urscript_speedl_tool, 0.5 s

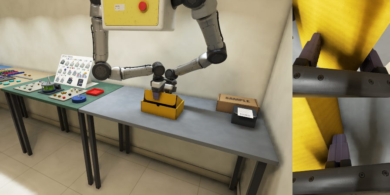R 159 444 1103, -12 97 -23, 45 26 86, 0. L 86 379 1011, 7 99 13, -46 14 -88, 69. Base. Camera 503, 1 37 93, 100 -2 0

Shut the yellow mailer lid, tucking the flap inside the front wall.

speedl(in_tool([0.000, 0.000, 0.000, 0.00, 0.00, 0.00]), a=5) # right
rq_move(255) # right
speedl(in_tool([0.000, 0.031, 0.037, 0.24, 0.00, 0.01]), a=5) # left
rq_move(37) # left
set_base([0.000, 0.000, 0.000])
